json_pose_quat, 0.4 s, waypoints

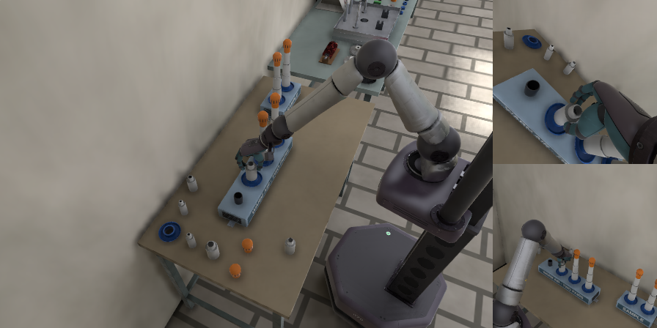R 570 282 891, 0 2 -100, 90 45 1, 42, tips 15 17 124, 24 74 126, 5 73 125, -10 43 56, -22 42 51. Base. Camera 15 886 1884, 44 -47 -77, -77 -64 -6
{"arm": {"position": [0.570, 0.282, 0.891], "rotation": [0.004, -0.526, -0.850, -0.009], "gripper": 0.042, "thumb": [0.015, 0.017, 0.124], "index": [0.024, 0.074, 0.126], "middle": [0.005, 0.073, 0.125], "ring": [-0.010, 0.043, 0.056], "little": [-0.022, 0.042, 0.051]}, "base": [0.000, 0.000, 0.000]}

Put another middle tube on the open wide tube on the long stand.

{"arm": {"position": [0.532, 0.299, 0.941], "rotation": [0.004, -0.494, -0.870, -0.008], "gripper": 0.058, "thumb": [0.015, 0.010, 0.124], "index": [0.024, 0.084, 0.125], "middle": [0.007, 0.083, 0.125], "ring": [-0.010, 0.041, 0.062], "little": [-0.021, 0.040, 0.058]}}
